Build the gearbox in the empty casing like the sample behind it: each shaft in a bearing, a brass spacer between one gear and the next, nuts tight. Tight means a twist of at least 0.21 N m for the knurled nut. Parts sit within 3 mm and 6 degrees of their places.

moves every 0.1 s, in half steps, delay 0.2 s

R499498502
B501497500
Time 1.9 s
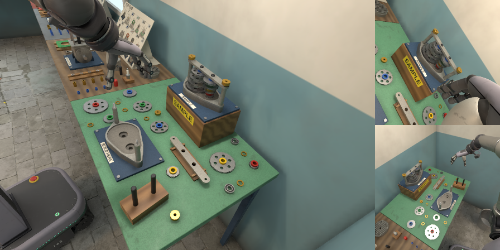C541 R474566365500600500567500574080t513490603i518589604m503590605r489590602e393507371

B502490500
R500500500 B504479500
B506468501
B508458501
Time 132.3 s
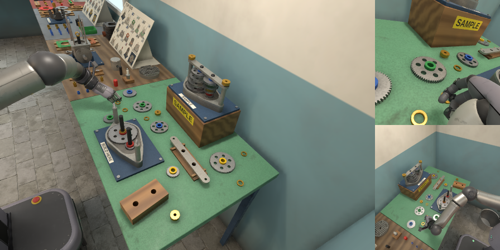C541 R433650456519589541589502455023t513514590i513564592m505536562r491534555e415575384

R505510509
R509524516
R510536520
R509540516
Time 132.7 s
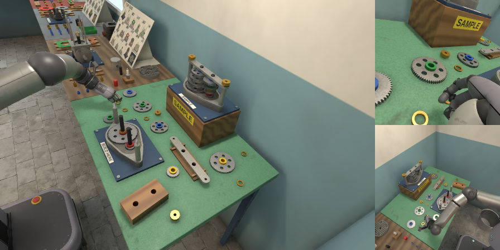C541 R434651457519589541589502455023t513514590i513564592m505536562r491534555e415577384

R505536511
R503528503
R500516500
hold
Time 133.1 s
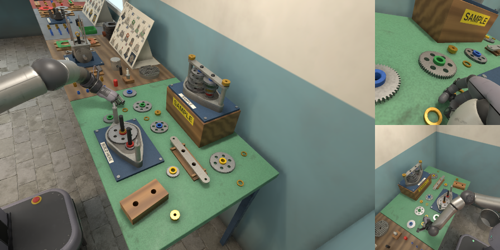C541 R435657459519589541589502455023t513514590i513564592m505536562r491534555e414583387

hold
R498502501t500504500i500496500
Ri500495500
hold
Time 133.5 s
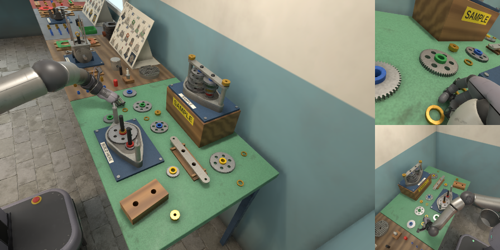C541 R436658459519589541589501455023t513515590i514564591m505536562r491534555e413583387

Rt501503500i501495500
Ri501496500
Rt501502500i501496500
Rt500503500i500496500
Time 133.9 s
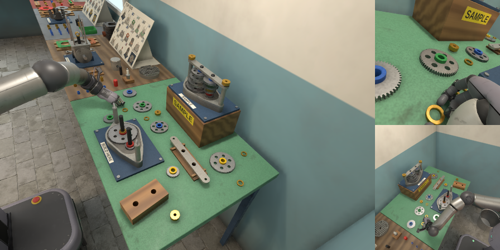C541 R435658459519589541589502455015t514519590i515557591m505536562r491534555e413583387

Rt500503500i500496500
Rt500504500i500496500
Rt499500500i500499500
Rt500503499i500497499m500500498r500500498
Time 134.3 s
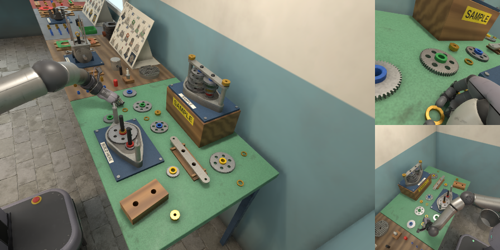C541 R435658459519589542589502455011t514521591i515554591m505536562r491534555e413583387

Rm500500497
Rt501504499i501496499r500500498
Rt500504499m500500497r500500498
Rm500500497r500500498
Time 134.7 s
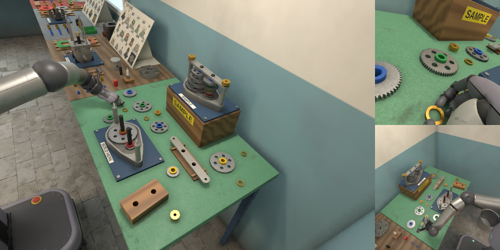C541 R435658459519589542589502455011t515522591i515555591m505536559r491534553e413583387

Rr500500498
hold
R500494500m500500498r500500498
R500488500
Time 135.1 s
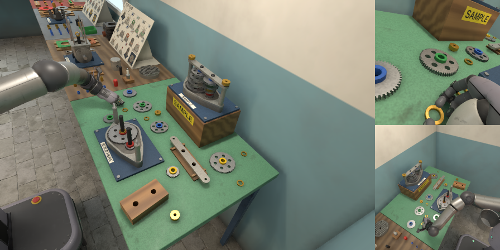C541 R435658459519589542589502455011t515522591i515555592m505536557r491534551e413583387

R500476500t499502498m500501498r500501498
R500464500t499501499i500497499m500501500
R499446496t500501499r500501500
R502430491m500500502
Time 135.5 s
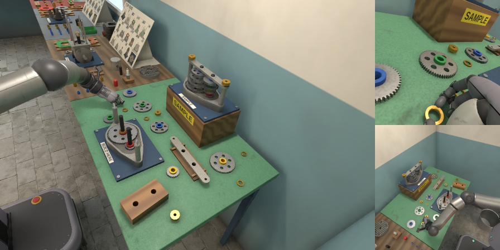C541 R435655460519589542589502455011t514522591i515555592m505537555r491535549e414581386

R508422477r500500501
R514426462e529446456
R516442457e530458455
R514458462498500501500
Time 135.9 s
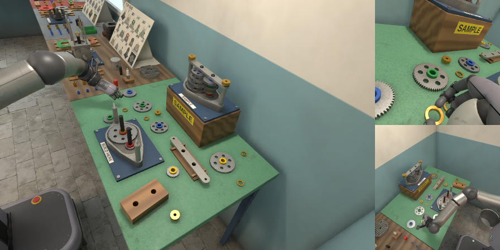C541 R437644456519589542589502455011t515522591i515555592m505537556r491535550e417573382

R507478475
hold
R499496496
hold
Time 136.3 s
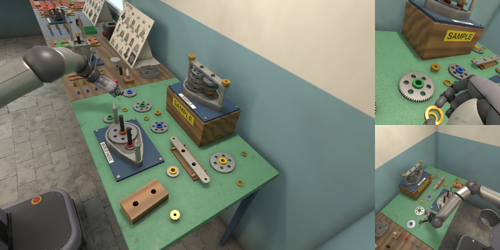C541 R438638451519589541590502455011t515522591i515555592m505537557r491535550e420569377

R500498500
hold
R499486498
R499462496
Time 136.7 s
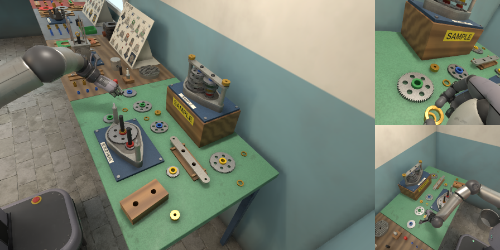C541 R439638451519589541589502455011t515522591i515555592m505537557r491535550e420568377

R502432487
R508406470500502500500
R516400443500504500500
R527412415
